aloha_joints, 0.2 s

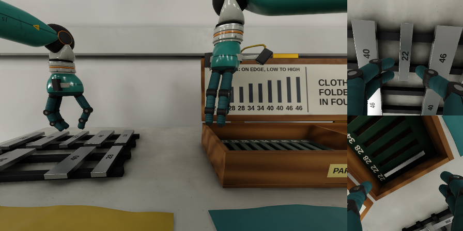R joints 100 49 -63 89 91 -98 -90, 527 -111 121, 0 1 -100, -88 47 0, 111, tips 0 -64 148, 12 64 148, -12 64 148. L joints 102 60 -84 65 -80 83 -59, 615 306 67, 1 0 -100, 9 -100 1, 33, tips 0 25 145, 12 -25 147, -12 -25 146. Torso joints 442. Base. Head 0 12. Camera 198 0 184, 98 0 -21, 0 -100 0
[1.780, 1.052, -1.468, 1.128, -1.390, 1.444, -1.036, 0.26, 0.000, 0.025, 0.145, 0.012, -0.025, 0.147, -0.012, -0.025, 0.146, 1.739, 0.859, -1.099, 1.559, 1.595, -1.707, -1.568, 0.88, 0.000, -0.064, 0.148, 0.012, 0.064, 0.148, -0.012, 0.064, 0.148, 0.442, 0.000, 0.000, 0.000, -0.001, 0.211]

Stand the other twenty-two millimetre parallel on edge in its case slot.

[1.775, 1.049, -1.469, 1.125, -1.391, 1.439, -1.038, 0.26, 0.000, 0.026, 0.145, 0.012, -0.025, 0.147, -0.012, -0.025, 0.146, 1.755, 0.842, -1.102, 1.544, 1.605, -1.715, -1.290, 0.92, 0.000, -0.066, 0.147, 0.012, 0.065, 0.147, -0.012, 0.065, 0.147, 0.442, 0.000, 0.000, 0.000, 0.002, 0.212]
